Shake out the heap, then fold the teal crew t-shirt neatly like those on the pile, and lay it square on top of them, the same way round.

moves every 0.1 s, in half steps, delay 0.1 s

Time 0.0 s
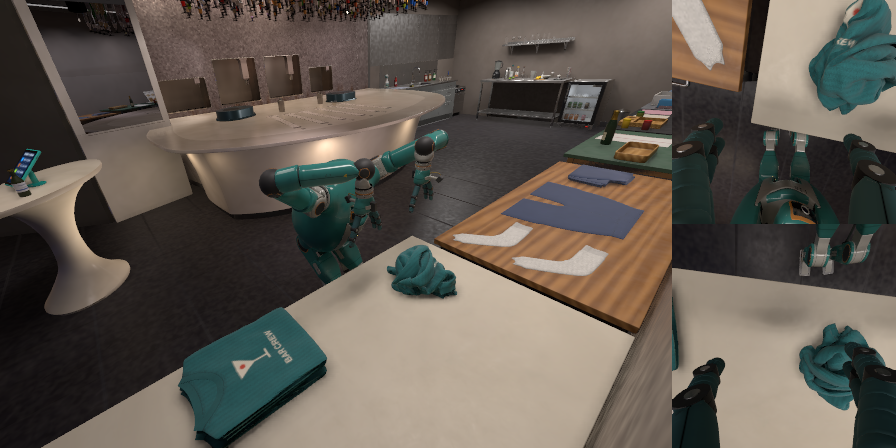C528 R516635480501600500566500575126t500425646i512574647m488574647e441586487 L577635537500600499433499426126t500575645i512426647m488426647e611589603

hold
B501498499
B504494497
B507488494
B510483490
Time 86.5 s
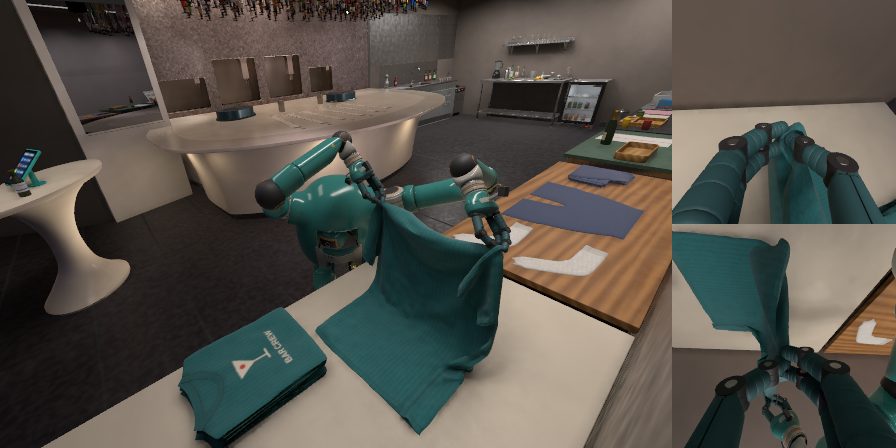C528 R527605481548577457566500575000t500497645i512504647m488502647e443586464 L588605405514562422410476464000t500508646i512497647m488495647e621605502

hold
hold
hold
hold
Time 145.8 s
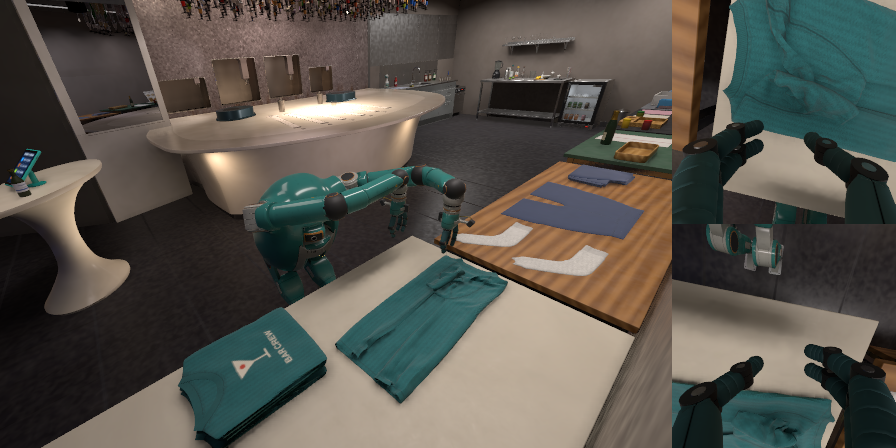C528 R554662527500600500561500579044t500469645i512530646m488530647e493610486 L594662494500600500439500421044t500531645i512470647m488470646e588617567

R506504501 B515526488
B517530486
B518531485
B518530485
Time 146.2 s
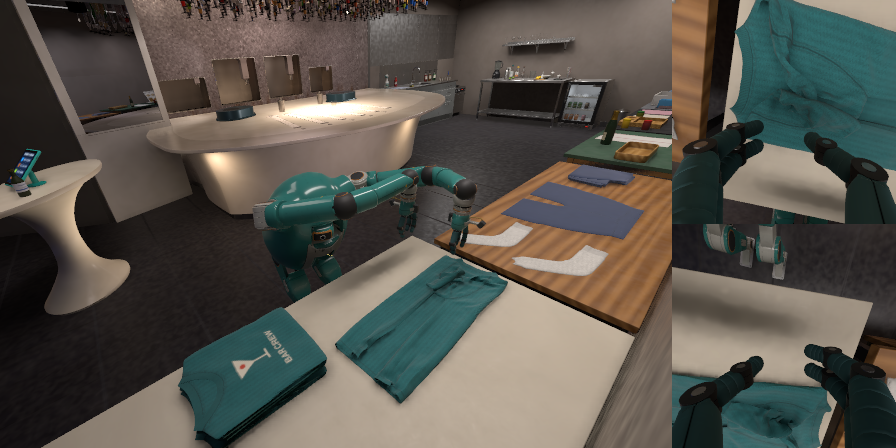C528 R566662525500600500564500577044t500469645i512530646m488530647e503610487 L605662490500600500436500423044t500531645i512470647m488470646e602617563

B516527487
B513522489
B508515493
B504507497
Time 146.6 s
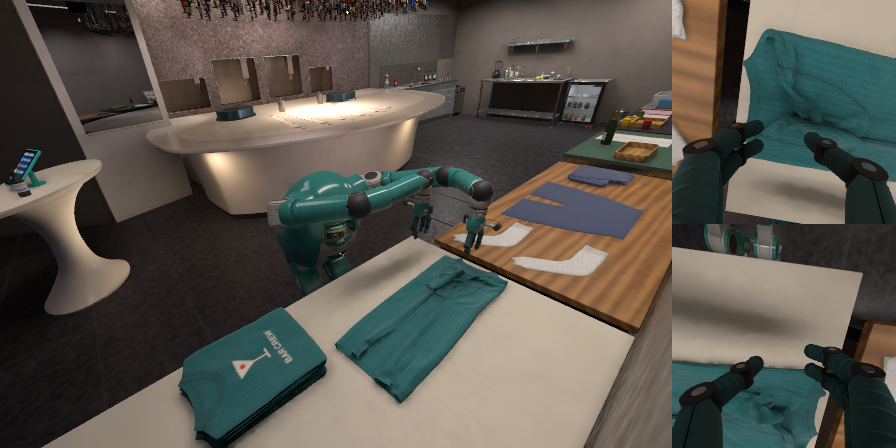C528 R578662522500600500567500574044t500469645i512530646m488530647e512610486 L615662486500600500433500426044t500531645i512470647m488470646e613617560

hold
B500500499
B500501499
B501503499
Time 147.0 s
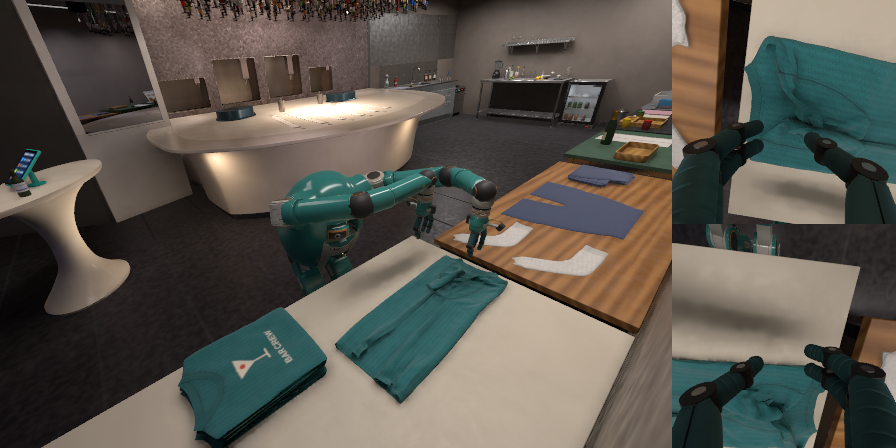C528 R578662522500600500567500574044t500469645i512530646m488530647e513610486 L615662485500600500433500426044t500531645i512470647m488470646e614617559

B502504499
B503505498
B503505497
B503506497
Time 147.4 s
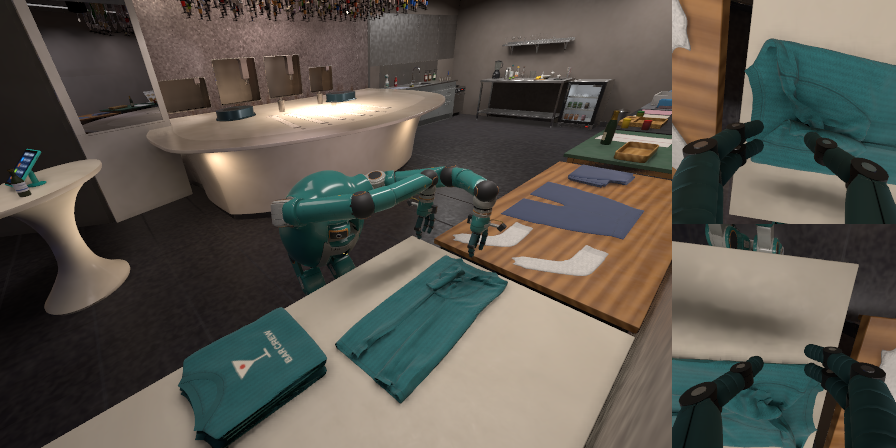C528 R580662522500600500568500574044t500469645i512530646m488530647e514610486 L617662485500600500432500426044t500531645i512470647m488470646e616617559

B504506497
B504507497
B504507497
B504508496
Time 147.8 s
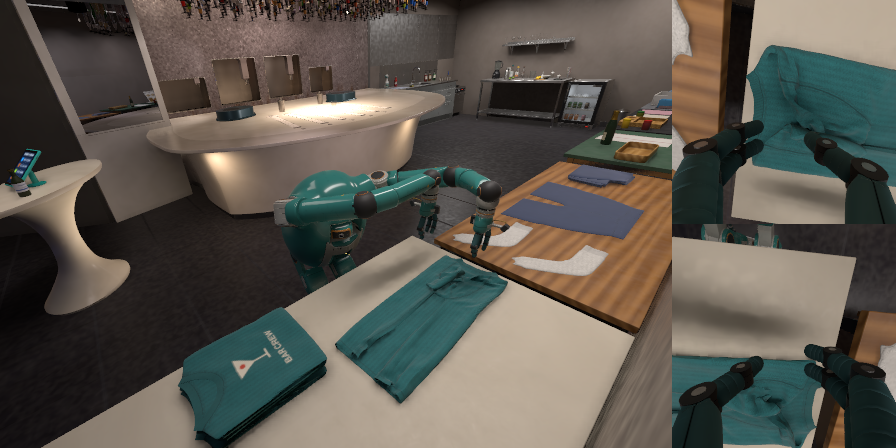C528 R583662521500600500568500573044t500469645i512530646m488530647e517610486 L620662484500600500432500427044t500531645i512470647m488470646e619617558

B505508496
B505508496
B505509496
B505509496
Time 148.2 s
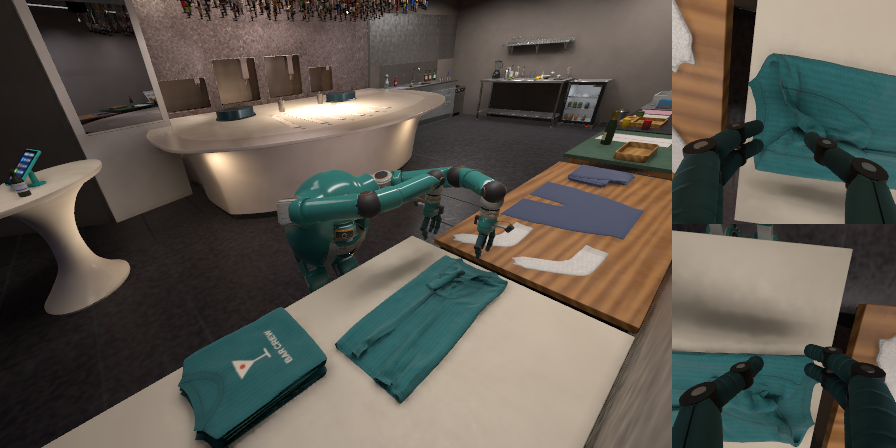C528 R586662520500600500569500572044t500469645i512530646m488530647e520610486 L623662482500600500431500428044t500531645i512470647m488470646e623617556

B505509496
B505509495
B506510495
B506510496
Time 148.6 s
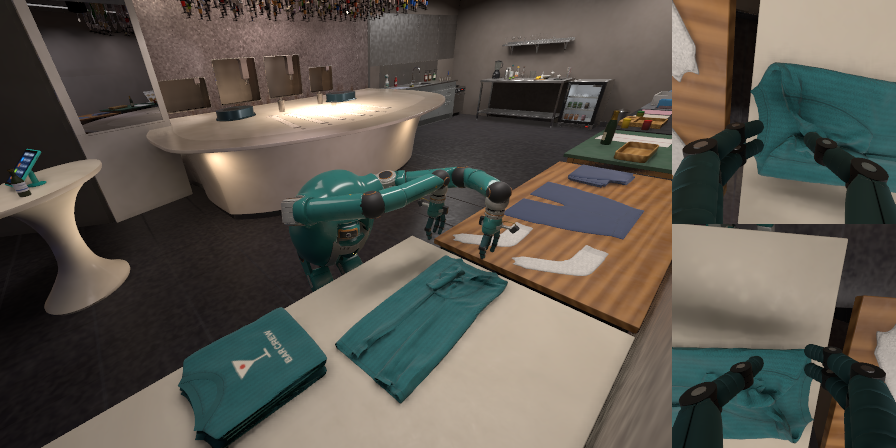C528 R590662519500600500570500571044t500469645i512530646m488530647e524610486 L626662481500600500430500429044t500531645i512470647m488470646e628617554

B505509496
B505509496
B505508496
B505508496
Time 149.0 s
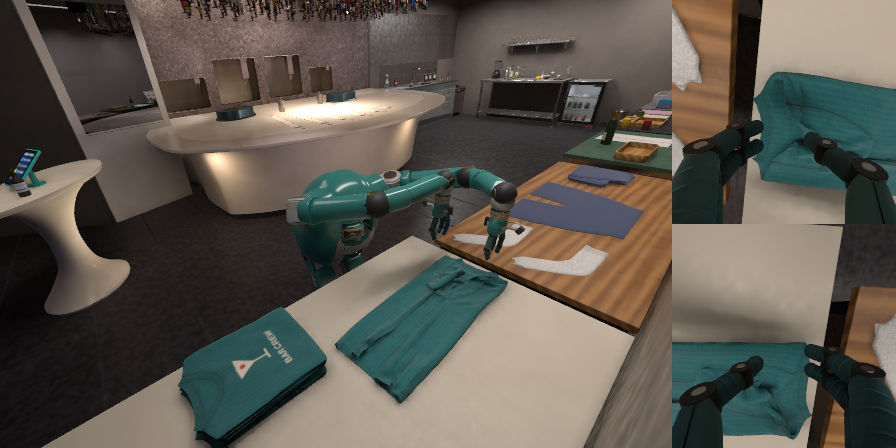C528 R594662518500600500571500570044t500469645i512530646m488530647e527610485 L630662479500600500429500430044t500531645i512470647m488470646e632617553

B504508496
B504508496
B504507497
B504506497
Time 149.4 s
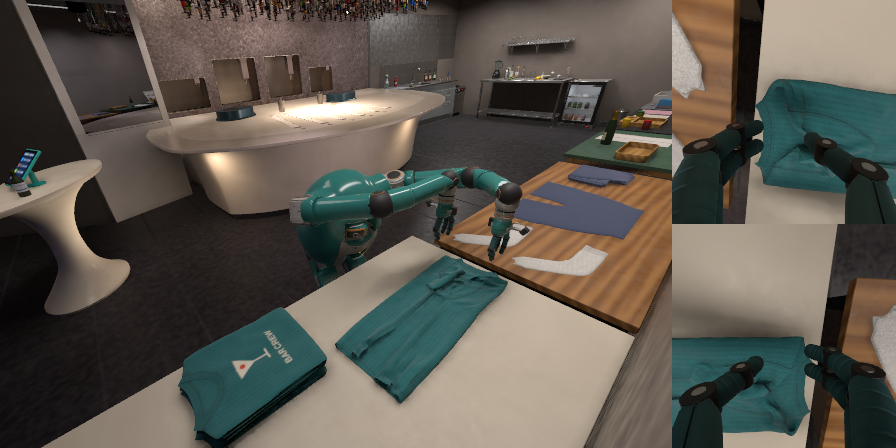C528 R598662517500600500572500569044t500469645i512530646m488530647e530610485 L632662478500600500428500430044t500531645i512470647m488470646e636617551

B503506497
B503505497
B502504498
B502503499
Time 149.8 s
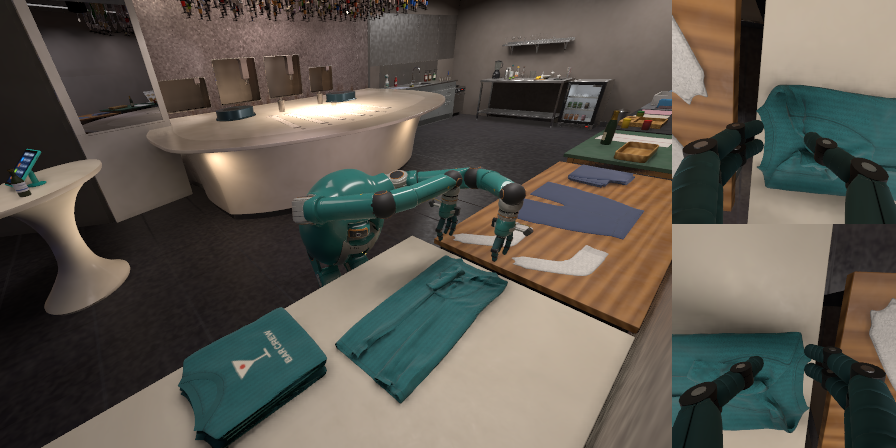C528 R600662516500600500573500569044t500469645i512530646m488530647e532610485 L635662477500600500428500431044t500531645i512470647m488470646e638617550

B502503499
hold
B501501499
hold
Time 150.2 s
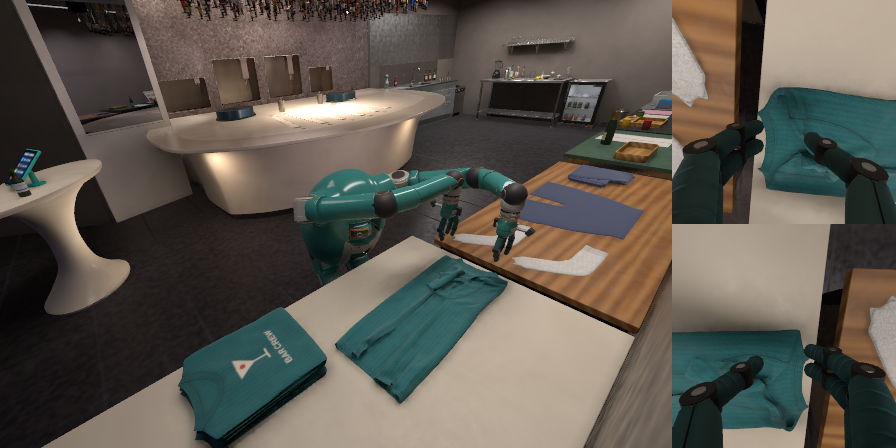C528 R601662515500600500573500569044t500469645i512530646m488530647e533610485 L636662476500600500427500431044t500531645i512470647m488470646e639617550

hold
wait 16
R502502501 L500502500
R507510499500502500500 L507510499
R513522499499506502500 L514522498499500502500
